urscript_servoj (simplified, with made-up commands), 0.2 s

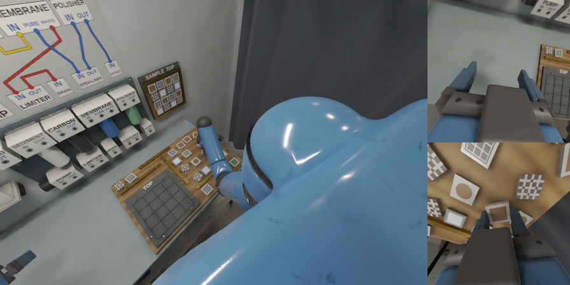R joints 28 20 85 0 -105 -69, 499 -437 57, 0 0 -100, 66 -75 0, 47. L joints 22 7 137 14 -109 -13, 491 330 267, 60 0 -80, 0 -100 0, 94. Torso joints 740. Base. Camera 82 -56 820, 43 -46 -77, -73 -68 0
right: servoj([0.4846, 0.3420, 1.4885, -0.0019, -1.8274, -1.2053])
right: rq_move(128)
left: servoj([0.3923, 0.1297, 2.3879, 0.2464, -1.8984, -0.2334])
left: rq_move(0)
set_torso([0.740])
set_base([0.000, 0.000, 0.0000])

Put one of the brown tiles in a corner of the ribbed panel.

right: servoj([0.4436, 0.3232, 1.5514, -0.0025, -1.8712, -1.1191])
right: rq_move(155)
left: servoj([0.3935, 0.1298, 2.3872, 0.2473, -1.8981, -0.2341])
set_base([0.000, 0.000, -0.0002])
